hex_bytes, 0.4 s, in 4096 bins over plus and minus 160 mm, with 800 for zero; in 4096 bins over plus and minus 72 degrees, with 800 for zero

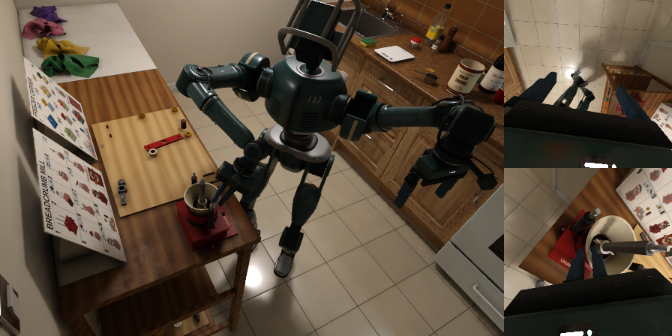R -21 823 670, -48 84 -24, -87 -45 18, 14. L 454 556 503, 0 100 0, -95 0 -32, 110. Base. Camera 989, 7 71 71, 99 -10 0

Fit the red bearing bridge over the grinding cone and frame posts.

81C8565D58017FE807DF3800800800800800800000800800800
